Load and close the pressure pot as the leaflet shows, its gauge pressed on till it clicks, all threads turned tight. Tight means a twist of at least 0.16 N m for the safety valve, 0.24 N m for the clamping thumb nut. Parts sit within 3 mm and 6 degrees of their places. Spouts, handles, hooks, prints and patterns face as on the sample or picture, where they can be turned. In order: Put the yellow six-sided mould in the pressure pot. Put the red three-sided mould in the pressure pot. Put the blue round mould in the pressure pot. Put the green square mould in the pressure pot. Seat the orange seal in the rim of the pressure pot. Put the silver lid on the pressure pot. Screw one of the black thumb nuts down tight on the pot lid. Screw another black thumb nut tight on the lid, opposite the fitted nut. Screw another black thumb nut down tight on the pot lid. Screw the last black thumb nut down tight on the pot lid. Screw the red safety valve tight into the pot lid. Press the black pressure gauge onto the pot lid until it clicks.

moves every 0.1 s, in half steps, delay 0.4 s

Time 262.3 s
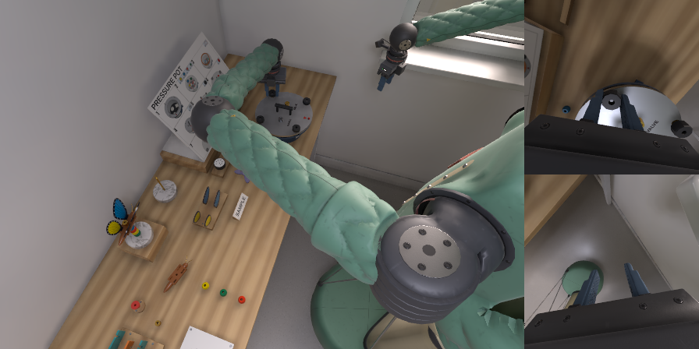C560 R614731484500600500571501571045e730629462 L503747491500600500595500468030e468651375

L499496496501608501500e519508518
L499496496501612501500
L499496496501612501500e517510514
L499496496501610501500
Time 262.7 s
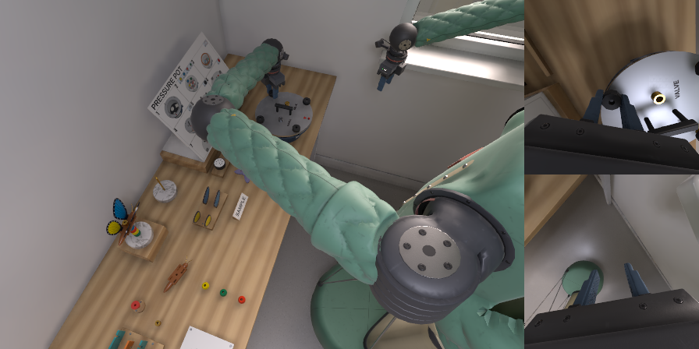C560 R614731484500600500571501571045e730629462 L503747491500600500543500410030e468650375

L500496497501602501500e519506515
L500496497501576501500
L500496497500552500500
L499496496500546500500
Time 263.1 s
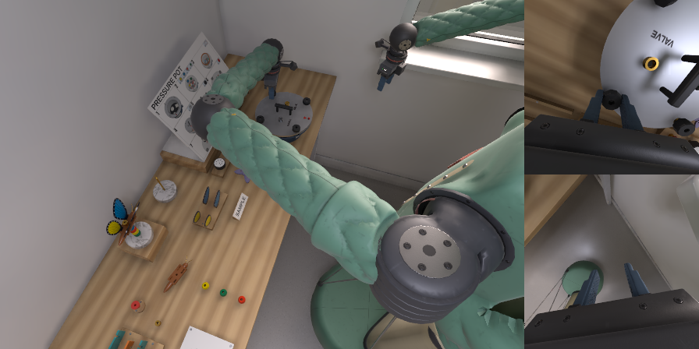C560 R614732484500600500571501571045e730629462 L503747491500600500465500406030e468650375

L499496496500544500500
L499496496500544500500e519508515
L500496497500540500500
L500496497500526500500
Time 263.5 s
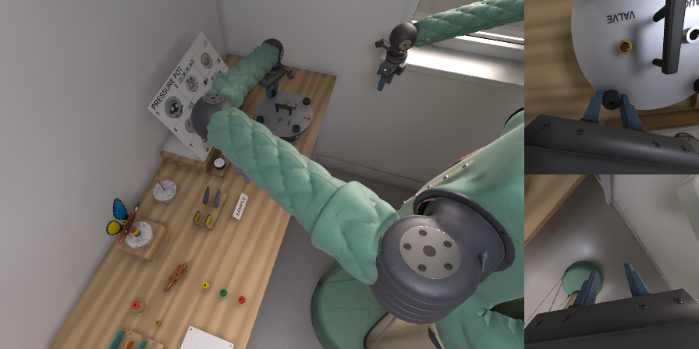C560 R614731484500600500571501571045e730629462 L503747491500600500428500431030e468650375

hold
hold
L499496496500508500515
hold
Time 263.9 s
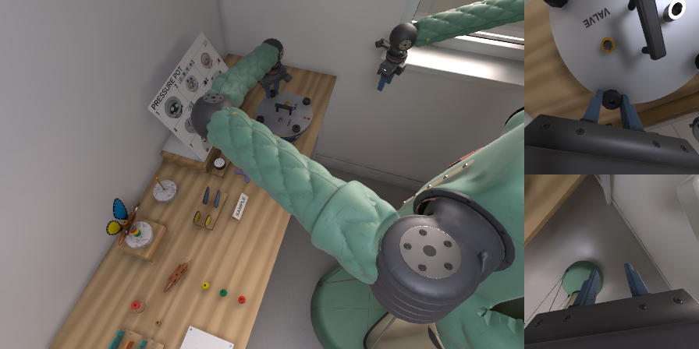C560 R614731484500600500571501571045e730629462 L503747491500600500414500448030e468649375

hold
hold
hold
hold
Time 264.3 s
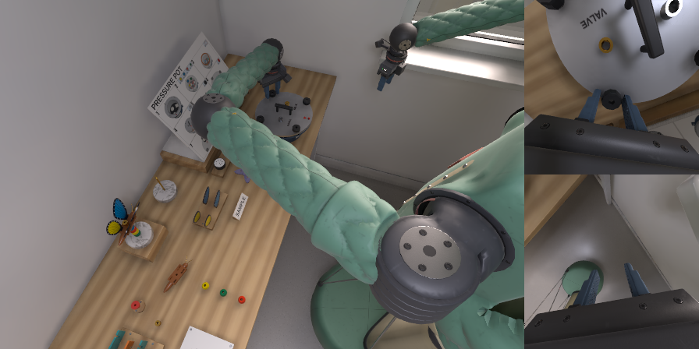C560 R614731484500600500571501571045e730629462 L503747491500600500413500451045e468649375

L500478497
L494462489501496501500
L470462460501478501500e473480479
L442478428501458499497e447486451
L423488409501430499500e435496432
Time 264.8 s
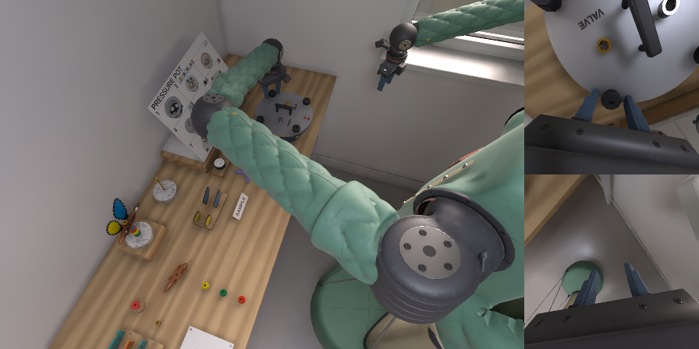C560 R614732484500600500571501571045e730629462 L503747491500600499412500452045e468649375

L418494401499408499500e436502425
L420498404499394499500e443502426
L429498412499392499500e452504432
L435498418500390500500e458504434
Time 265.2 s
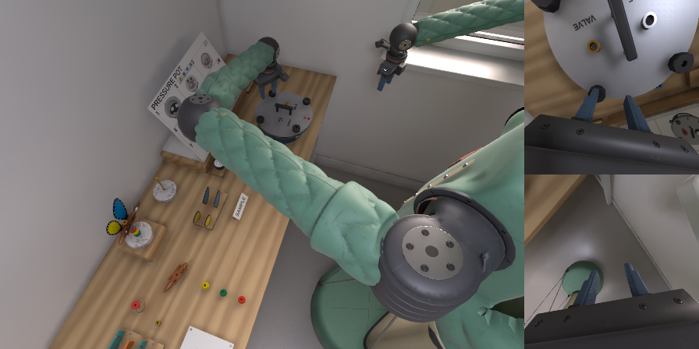C560 R614732484500600500571501571045e730629462 L495741481500600501425500434042e455643363

L435498421500390500500e462508436
L433496419499390499500e463506431
L432500418499390499500e466506429
L431508416500390500500e470510433
